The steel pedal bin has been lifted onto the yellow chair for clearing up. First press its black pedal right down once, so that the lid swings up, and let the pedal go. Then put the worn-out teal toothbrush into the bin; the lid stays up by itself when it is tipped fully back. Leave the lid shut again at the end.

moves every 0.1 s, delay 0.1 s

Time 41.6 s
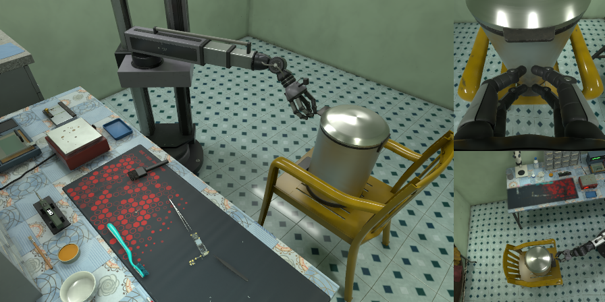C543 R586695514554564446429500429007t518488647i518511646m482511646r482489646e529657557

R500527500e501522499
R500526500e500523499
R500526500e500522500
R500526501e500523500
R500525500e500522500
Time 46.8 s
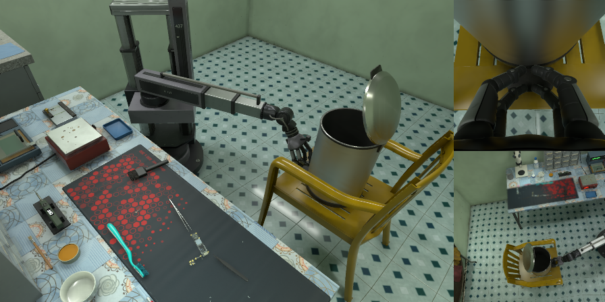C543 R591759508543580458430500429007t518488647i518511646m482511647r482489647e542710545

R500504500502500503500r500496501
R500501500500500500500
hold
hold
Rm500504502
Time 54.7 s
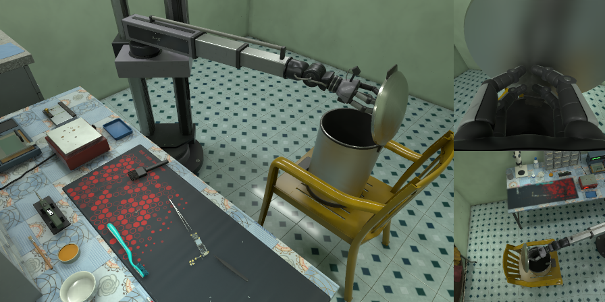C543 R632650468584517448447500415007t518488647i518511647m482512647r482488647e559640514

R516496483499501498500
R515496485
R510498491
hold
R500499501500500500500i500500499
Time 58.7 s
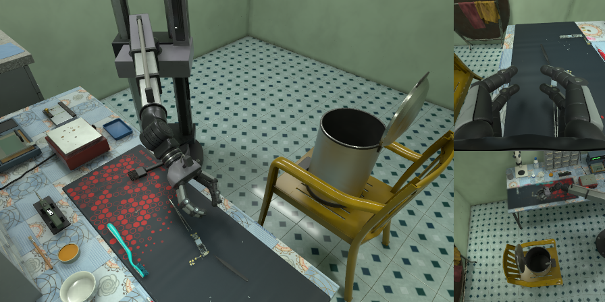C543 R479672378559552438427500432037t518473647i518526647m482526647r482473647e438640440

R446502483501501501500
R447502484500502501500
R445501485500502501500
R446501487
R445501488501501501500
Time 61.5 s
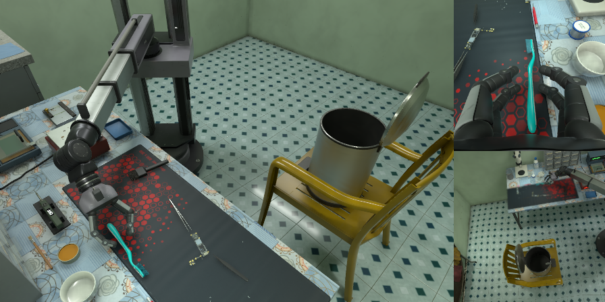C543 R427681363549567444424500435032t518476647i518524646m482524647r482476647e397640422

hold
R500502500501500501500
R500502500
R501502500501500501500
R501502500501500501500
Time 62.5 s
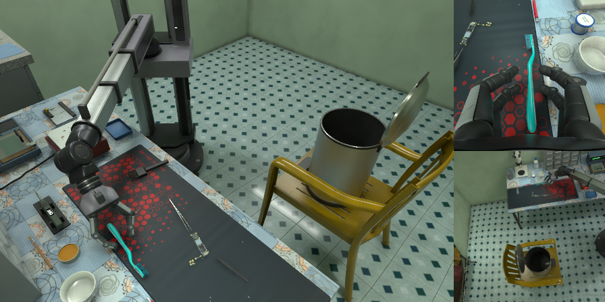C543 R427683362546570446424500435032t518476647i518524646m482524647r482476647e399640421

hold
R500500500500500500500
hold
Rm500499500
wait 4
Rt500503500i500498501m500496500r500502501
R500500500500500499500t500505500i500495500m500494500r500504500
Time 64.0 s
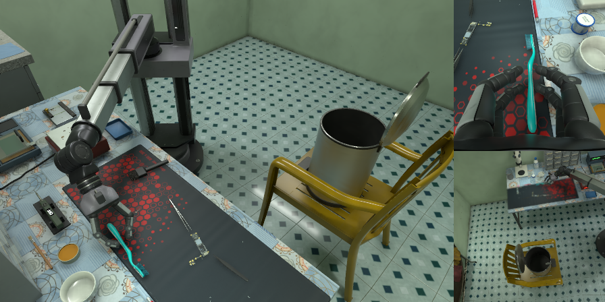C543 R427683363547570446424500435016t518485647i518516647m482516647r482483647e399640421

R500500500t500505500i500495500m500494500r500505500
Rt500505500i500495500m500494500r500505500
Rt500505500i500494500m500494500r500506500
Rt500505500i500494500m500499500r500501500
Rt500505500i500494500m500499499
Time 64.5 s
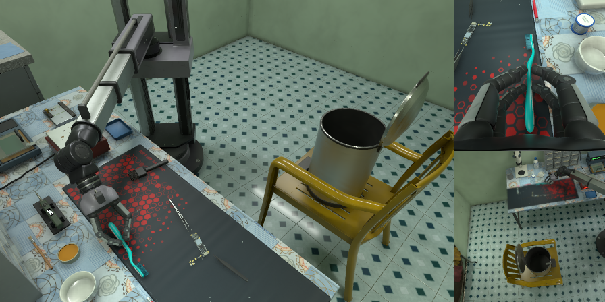C543 R427683363547570446424500435000t518492647i518508647m482511648r482488648e398640421

Rt500502499i500496498m500492497r500507497
Rt500509495i500486492m500481492r500518492
Rt500511493i500483490m500478490r500521490
Rt500504498i500494497m500489496r500510496
Rt500500499i500499499m500493497r500507497
R500500500
R500495500r500507498e500495500
R500487500e500487500
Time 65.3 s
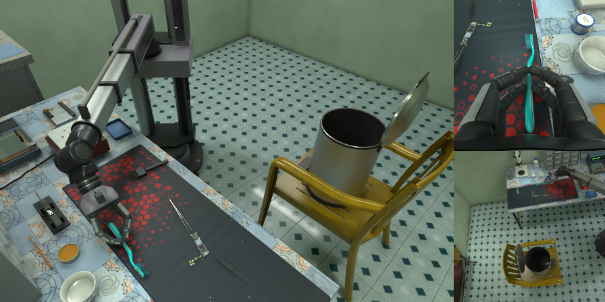C543 R427683363547570446424500435000t518493646i518506646m482510647r482488647e398639421

R500479500e500480501
R500474500r500508497e499478502
R500470500e498477503
R500472500e499477502
R500473500t500502500i500497499e500477501
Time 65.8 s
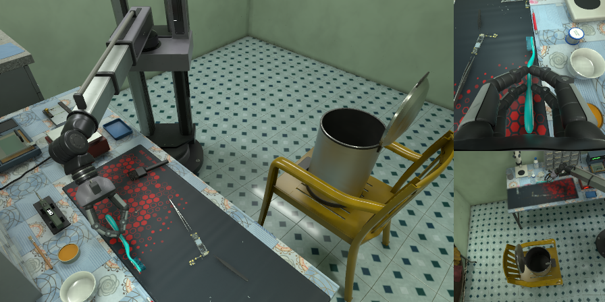C543 R427671363548568445424500435000t518493645i518506645m482510647r482488647e398628421

R500477500e501478499
R500484500e502481498
hold
Rt500502499
hold
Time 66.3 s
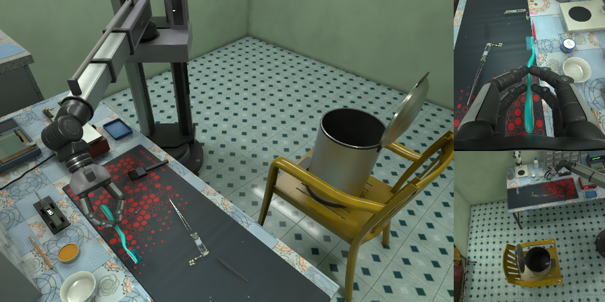C543 R427663363547570446424500435000t518493646i518506646m482510647r482488647e399620421

hold
hold
R513500506500499500500
R527500513
R539500519500498500500
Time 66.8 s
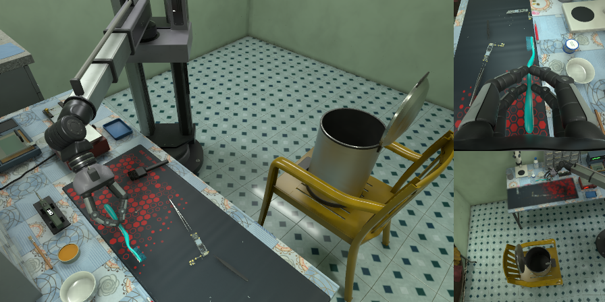C543 R433663365547570446425500434000t518493646i518506646m482510647r482488647e403620423

R545500523500498500500
R549500525500498500500
R549500526500498500500
R549500526500498500500
R548500526500497500500
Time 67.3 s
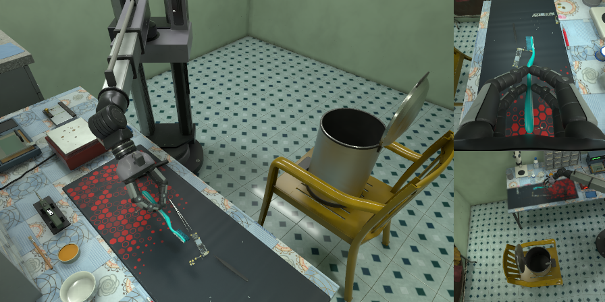C543 R458663378549570448427500431000t518493646i518506646m482510647r482488647e424620435

R549500527
R549500528500498500500
R548500528500497500500
R547500528
R547500529500498500500
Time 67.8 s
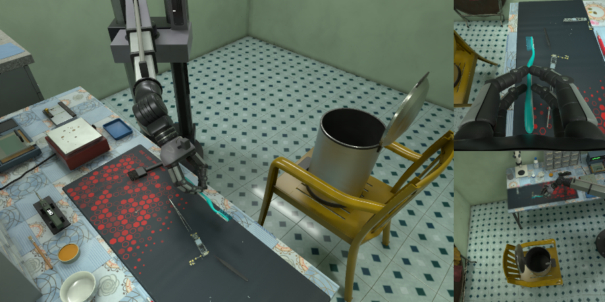C543 R483664392551570450430500428000t518493646i518506646m482510647r482488647e445620447

R548499530500497499500
R547500530500497499500
R547500530500497500500
R546500531
R546500531500498500500
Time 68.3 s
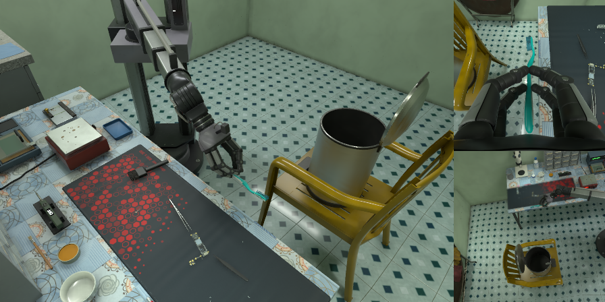C543 R509663409553570452433500425000t518493646i518506646m482510647r482488647e466620461

R546500531500497499500
R547500532500497499500
R545500532500497500500
R545499533
R544499532500498500500
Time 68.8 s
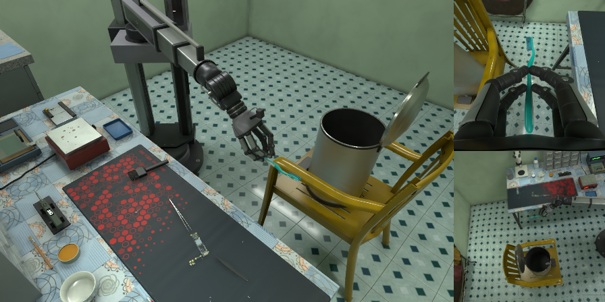C543 R533663425555570454437500423000t518493646i518506646m482510647r482488647e486621475

R545499533500497500500
R544500533500497500500
R544500534501497500500
R544500534501497499500
R545500534500497500500
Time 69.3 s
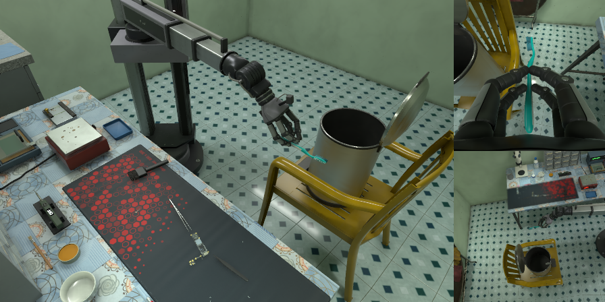C543 R557663443557570458441500420000t518493646i518506646m482510647r482488647e505620488

R545500535500498500500
R544500535500498500500
R542500535500497500500
R541501536501497500500
R540502538501497501500
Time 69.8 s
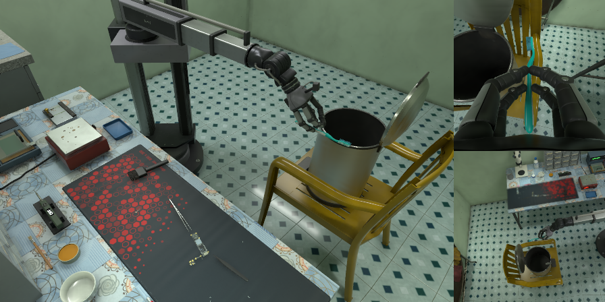C543 R580664462559570460444500417000t518493646i518506646m482510647r482488647e525620503

R540503540501497501500
R539504540502497502500
R539506539503497504500
R540511532504498506500
R542514524506499509500
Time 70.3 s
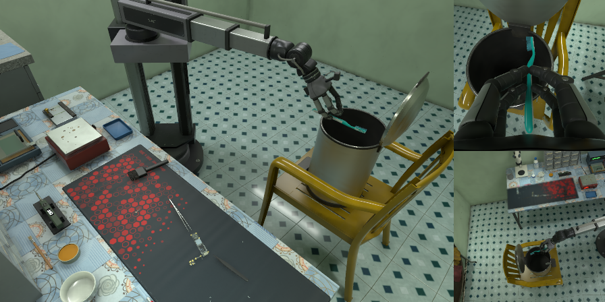C543 R601667482556575466448500415000t518493646i518506646m482510647r482488647e545620517

R536518512508499513500
R529520503509499516500
R520520498510500516500
R515518497510500516500
R512516496510500517500
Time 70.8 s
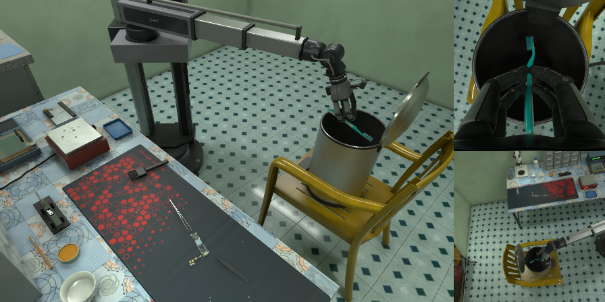C543 R614677485534592480448500414000t518493646i518506646m482510647r482488647e572620510

R510513496510500517500
R507509495510500516500
R505506495509500515500
R503503496507500512500
R502501497505500509500
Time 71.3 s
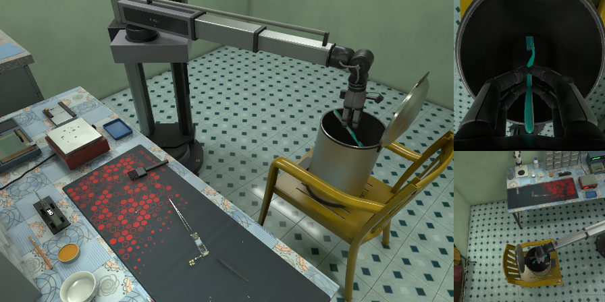C543 R617682483507600495448500414000t518493646i518506646m482510647r482488647e591620499

R500500498503500505500
hold
R500500500
hold
hold
hold
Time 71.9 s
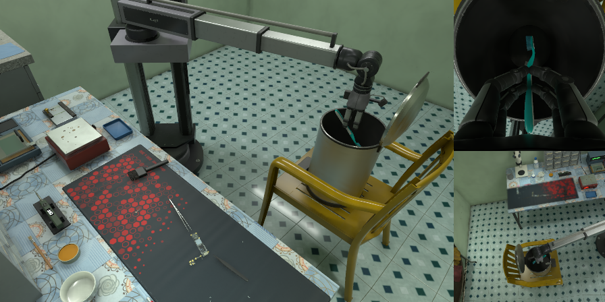C543 R617682482503600498448500414000t518493646i518506646m482510647r482488647e594620496

R500501500
R500505500e499505500
R500511500e499511500
R500518500e499518500
R500523500e500521500
R500528500e500523499
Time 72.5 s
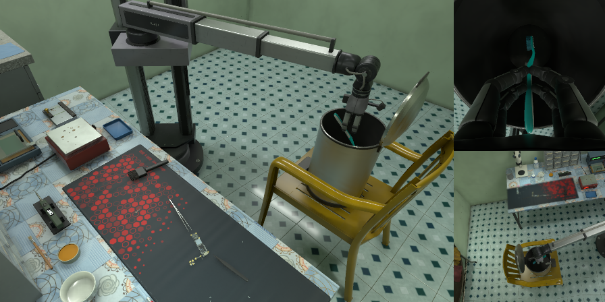C543 R617688482503600498448500414000t518493646i518506646m482510647r482488647e594627496

R500529500e500523499
R500529500e500523499
R500529500e500522500
R500529500e500522500
R500530500e500523500
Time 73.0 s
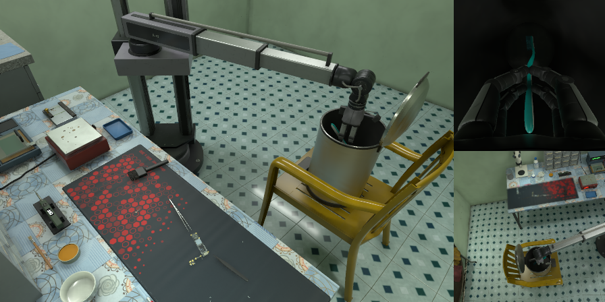C543 R617701482503600498448500414000t518493646i518506646m482510647r482488647e594640496

R500529500e500522500
R500530500e500523500
R500529500e500523500
R500529500e500523500
R500529500e500522500
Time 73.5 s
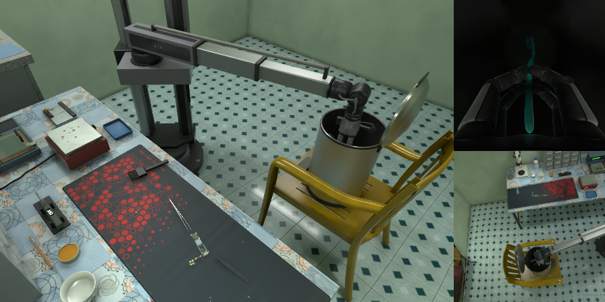C543 R617714482503600498448500414000t518493646i518506646m482510647r482488647e594652496

R500528500e500522500
R500527500e500523500
R500522500e499522500
R500515500e499515500
hold
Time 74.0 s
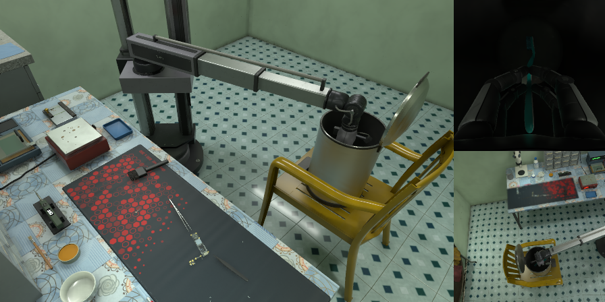C543 R617725482503600498448500414000t518493646i518506646m482510647r482488647e594663496

hold
hold
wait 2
Rt500499500i500501500m500496498r500504498
Rt500493501i500507501m500503499r500498499
Rt500489501i500511501m500508499r500494499
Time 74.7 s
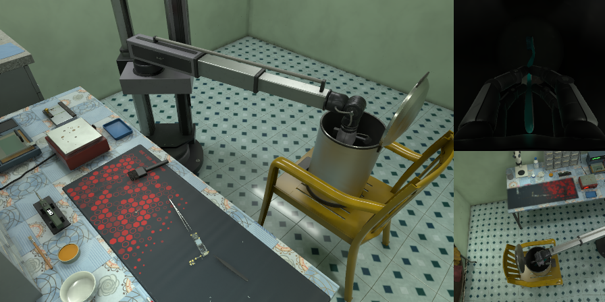C543 R617725482503600498448500414000t518492646i518507646m482510647r482488647e594663496

Ri500511501m500509500r500493500
Rt500494500m500507500r500494500
Rm500503500r500497500
hold
hold
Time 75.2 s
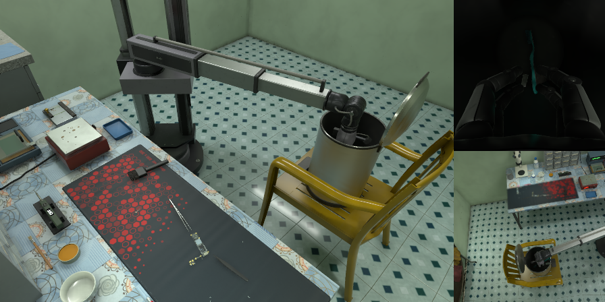C543 R617725482503600498448500414021t518482647i518518647m482519646r482481647e594663496

hold
hold
hold
R500496500e500497500
R500489500e500489500
R500481500e500482500
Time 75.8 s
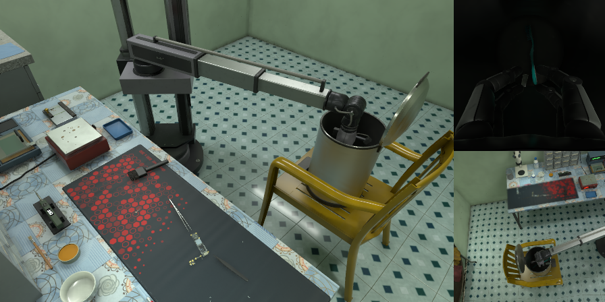C543 R617724482503600498448500414021t518481647i518519647m482519646r482481646e594661496

R500475500e499478500
R500471500e499477500
R500471500e499478500
R500471500e499477500
R500476500e500478500
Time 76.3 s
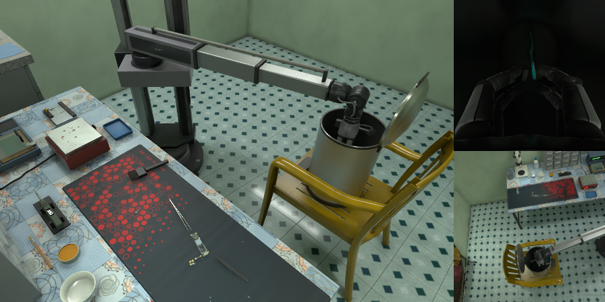C543 R617712482503600498448500414021t518481647i518519647m482519646r482481646e594649496

R500484500e500484500
hold
hold
hold
hold
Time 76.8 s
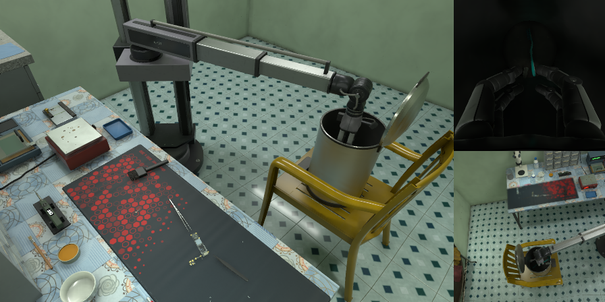C543 R617706482503600498448500414021t518481647i518519647m482519646r482481646e594645496

hold
R503499499498500495500t500494500i500505500m500506500r500495500
R506498498495500490500t500489500i500511500m500511500r500489500
R507495497492500487500t500484500i500516500m500516500r500484500
R508493496490500485500t500483500i500518500m500518500r500482500
R507490495490500483500t500482500i500519500m500519500r500481500
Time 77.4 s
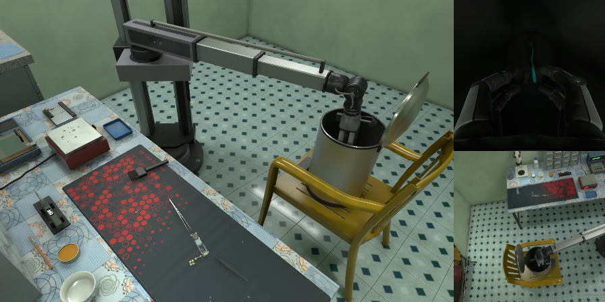C543 R620705481517598490448500414046t518469647i518530647m482530647r482470647e587645501

R506487495490500483500
R504484496490499483500
R503481497490499483500
R502479497490498482500
R502477497490497483500
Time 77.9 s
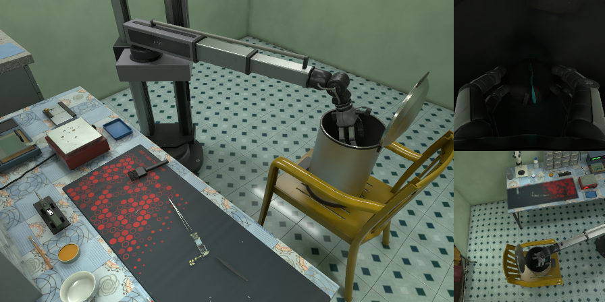C543 R623697478546585473449500414076t518454647i518546647m482546647r482454647e572645508

R501475496490496483500
R500473496491495484500
R499472495492493484500
R498471493492492484500
R491474488493490485500
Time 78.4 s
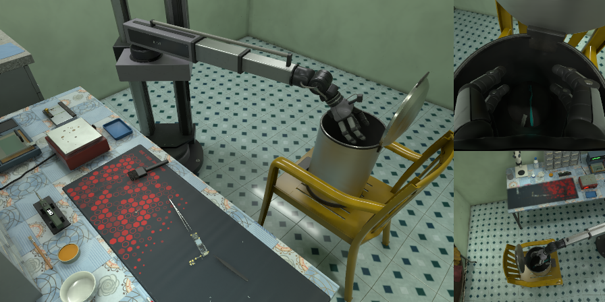C543 R624683476571562467458500409076t518454647i518546647m482546647r482454647e558645509

R484475484494487486500
R477478480495485488500
R474480478496484489500
R474481476497483490500
R475482475497482490500
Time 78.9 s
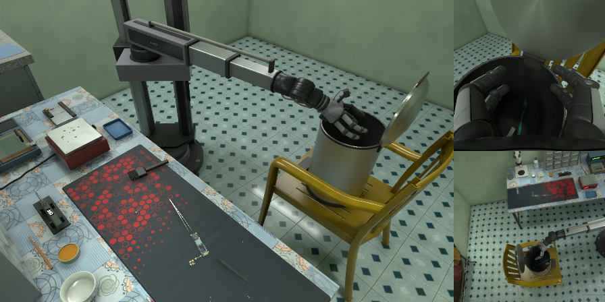C543 R614670467589542482482498402077t518454647i518546647m482546647r482454647e539645491

R478482473498482490500
R482481472498483490500
R490480470499483489500
R498478467499483489500
R510478463500484488500
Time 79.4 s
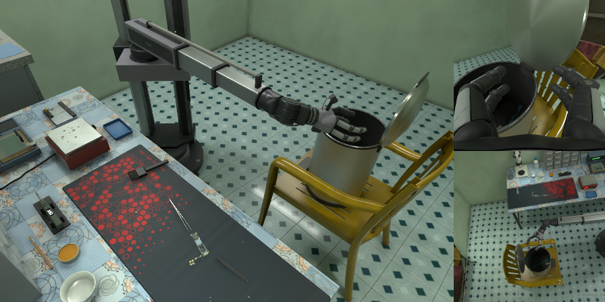C543 R605660453596525511512495401077t518454647i518546647m482546647r482454647e530645462

R520477459500484488500
R529479460501486489500
R534481466501488490500
R537488484501492494500
R536495503501497497500
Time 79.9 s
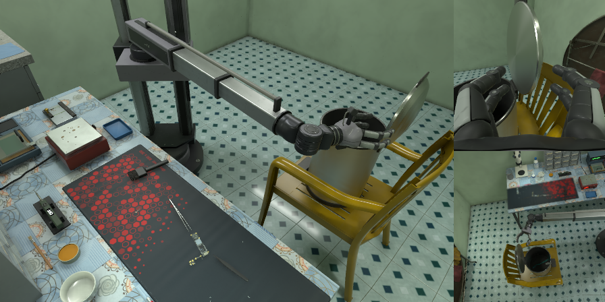C543 R618649434593507535536491407077t518454647i518546647m482546647r482454647e547645431

R530498517
R522499519
R512500512
hold
hold
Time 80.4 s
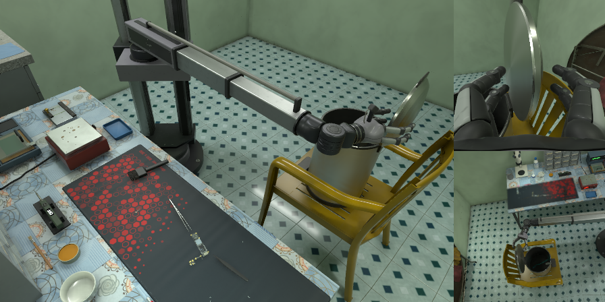C543 R630648440593506536537491407077t518454647i518546647m482546647r482454647e556645437

hold
R496496506496500496500
R492493512492500493500
R489491516489500491500
R487491518488500490500
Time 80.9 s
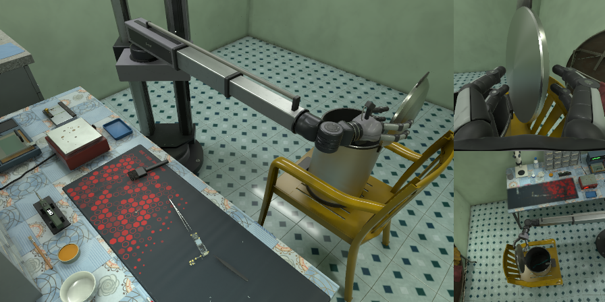C543 R628646444593502536536482408077t518454647i518546647m482546647r482454647e553645441

R486493520485500491500
R485496521484501492500
R485498521483503493500i500498499
R484499521483505493500
R484499522483506494500
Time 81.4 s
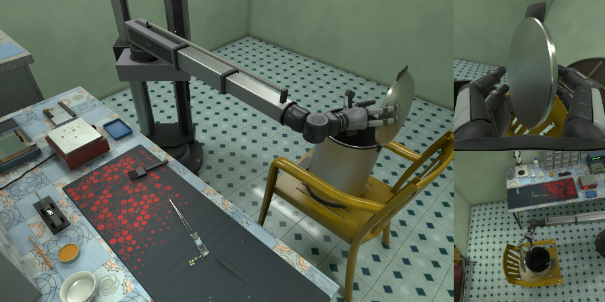C543 R621644454594498533528452417078t518454647i518547647m482546647r482454647e545645454

R485500522484506495500
R487502523483507496500i500499500
R488503523483507497500
R488504525483507498500i500500501
R488505526483508498500
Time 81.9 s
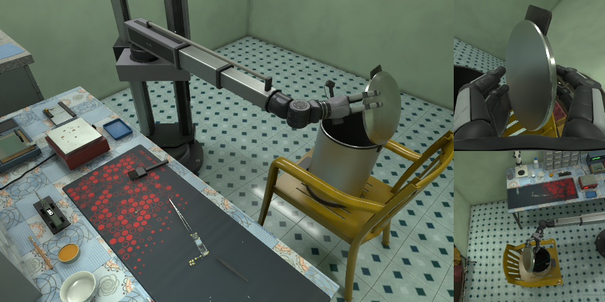C543 R613644466598499522514426434076t518454647i518546646m482546647r482454647e535645473

R488506526483508500500
R487508527483507501500
R487510529483505503500
R487513531482505505500
R488516533483505507500
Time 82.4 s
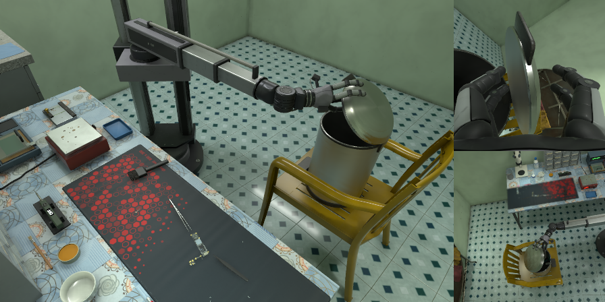C543 R607649480599506509509409459077t518454647i518546647m482546647r482454647e527645494

R490518535484504508500
R492521532486503509500
R492522531488502510500
R490521528491501510500
R488520526492499509500r500501500
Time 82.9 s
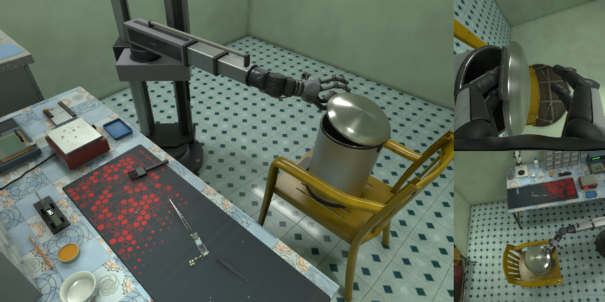C543 R602659497597523500522404483077t518453647i518546647m482546647r482453647e522645515

R486519523493499509500
R487518520494499509500
R491514514496498508500
R496512507497498507500r500502500
R499508503498499505500
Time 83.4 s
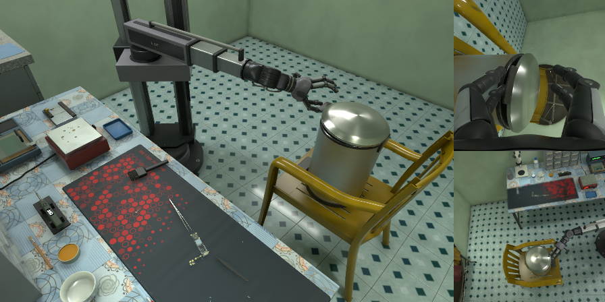C543 R596668507593537499536407494077t518453647i518546647m482546647r482453647e519645523

R500505502499500503500
R500504501499500503500r500503500
R500504500499499503500
R500504500499499503500
R500504500499499503500
